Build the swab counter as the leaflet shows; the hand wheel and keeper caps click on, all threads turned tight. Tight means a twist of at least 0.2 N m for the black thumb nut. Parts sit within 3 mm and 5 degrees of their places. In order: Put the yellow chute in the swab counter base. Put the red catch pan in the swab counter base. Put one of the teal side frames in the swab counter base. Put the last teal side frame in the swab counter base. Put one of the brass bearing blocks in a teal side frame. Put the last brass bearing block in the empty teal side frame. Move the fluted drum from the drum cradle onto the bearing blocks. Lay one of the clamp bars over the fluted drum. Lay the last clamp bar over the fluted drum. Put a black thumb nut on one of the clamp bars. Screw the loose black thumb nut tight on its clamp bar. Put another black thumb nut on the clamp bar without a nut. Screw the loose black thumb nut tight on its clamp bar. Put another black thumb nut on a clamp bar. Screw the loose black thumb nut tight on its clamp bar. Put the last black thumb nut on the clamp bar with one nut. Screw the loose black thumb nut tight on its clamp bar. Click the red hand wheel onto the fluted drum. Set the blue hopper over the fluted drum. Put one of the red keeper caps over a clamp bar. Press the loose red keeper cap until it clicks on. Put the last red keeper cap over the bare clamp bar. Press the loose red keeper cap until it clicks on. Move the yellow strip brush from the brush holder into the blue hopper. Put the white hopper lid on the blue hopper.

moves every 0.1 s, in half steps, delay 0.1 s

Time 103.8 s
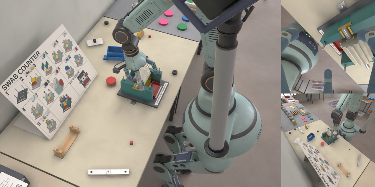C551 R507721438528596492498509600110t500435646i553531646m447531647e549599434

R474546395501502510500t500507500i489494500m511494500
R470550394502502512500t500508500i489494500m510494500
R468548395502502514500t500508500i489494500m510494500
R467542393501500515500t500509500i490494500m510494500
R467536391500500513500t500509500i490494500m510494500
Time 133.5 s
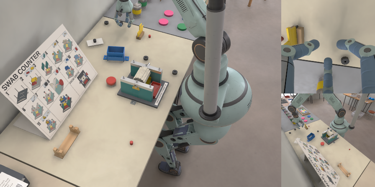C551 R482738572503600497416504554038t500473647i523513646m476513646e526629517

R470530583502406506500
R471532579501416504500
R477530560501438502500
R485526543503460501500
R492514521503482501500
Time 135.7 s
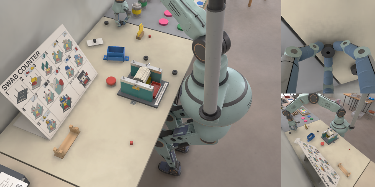C551 R475752591501600499401501487023t500481647i517510648m483510648e521649530

Rt500515492i481489488m517490489
Rt500516492i480489488m519489488
R500496500
R500480494500496500500
R500462481500488500500
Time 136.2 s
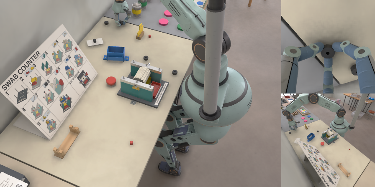C551 R475752591501600499401501487020t500483646i515509646m484510646e521648529

R505456450500472500500
R507456418500456500500
R508460394500444500500
R508466382500434500500
R509470379499426498500
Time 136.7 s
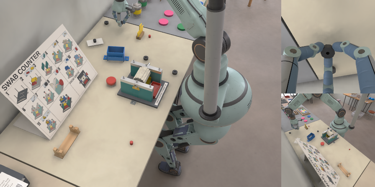C551 R477741571500600500413500451020t500483646i515509646m484510646e524627514

R508474382499422498500
R509474379497416499500
R509474379497414499500
R508474377497412499500
R510474381497412499500
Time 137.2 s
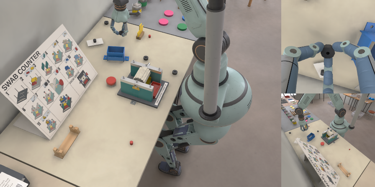C551 R480733538500600500472501404020t500483646i515509646m484510646e531612495

R509474379499408498500
R510474381500410500500
R509474379497410499500
R507476380497412499500
R507476378497414499500i482488489
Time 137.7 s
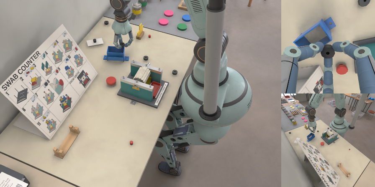C551 R483726505501600501555500416020t500483646i515509646m484510646e541603480

R506476376497416499500
R507480380497424499500
R507482378497428499500
R505486385498438501500
R506492395497448499500
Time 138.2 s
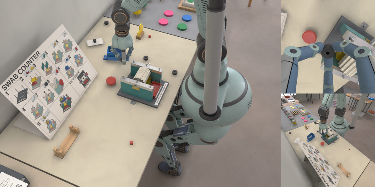C551 R485721472501600501597500476020t500483646i516508646m484510645e549599472

R504502421497464499500
R500510448496478501500i481489489m517488490
R500510473498488501500
R499504492
R499500498497500499500
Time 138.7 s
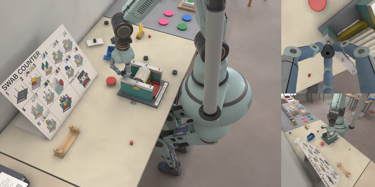C551 R487722456500600501600500502020t500482646i515508646m484509646e548599470

hold
hold
hold
R499504503
R499508504
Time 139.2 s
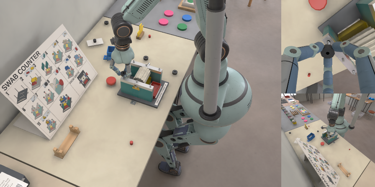C551 R486722456501600500600499501020t500482646i515508646m483509646e547599470

R499510504501502502500
R499510503
R498508501
R499506498
hold
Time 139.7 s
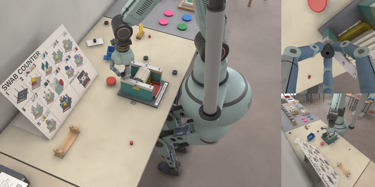C551 R486724457500600500600500500020t500482646i515508646m484509646e546600470

R502502499
R503504501
hold
R498504501
R498506501
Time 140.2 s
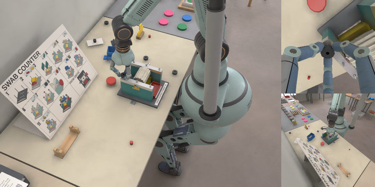C551 R486725457500600500600500500020t500482646i515508646m483509646e546600470

R500508500
R500508500
R500506500
R500504500
Ri482489489m519489489
R500500500
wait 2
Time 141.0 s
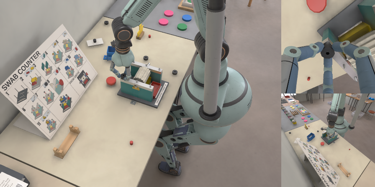C551 R486726457500600500600500500020t500483646i515509646m483509646e545600470

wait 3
R500500500500512500500
R500502500500552500500
R500502500499588498500
R500502500499604498500
R498502501500604500500
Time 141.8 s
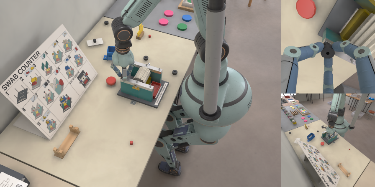C551 R486726457501600500585499447020t500483646i515508646m484510646e544600470

R498500501500602500500
R498502501500602500500
R498502501498604501500
R498500501498606501500
R498502501500606500500
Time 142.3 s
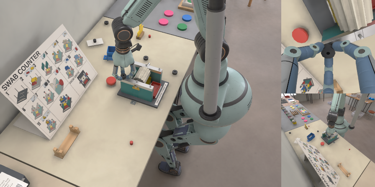C551 R486726457500600499504499400020t500483646i516509646m484511646e544600470

R498502501500606500500m517487490
R499502503498604501500
R499500503498604501500
R499500503500606500500
R499502503500606500500
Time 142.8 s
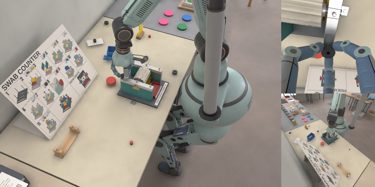C551 R486726456500600500417500444020t500483646i516508646m485511646e545600470

R499502503498604501500
R499502503498604501500i480490489m515486490
R499502503500604500500
R499502503500606500500
R499502503500604500500
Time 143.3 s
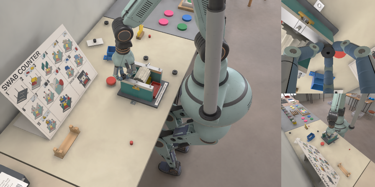C551 R486726456499600500407499538020t500482646i516508646m485510646e545600470

R501502502500604500500
R501500502498604501500
R501502502498604501500
R501502502500604500500
R501500502500606500500
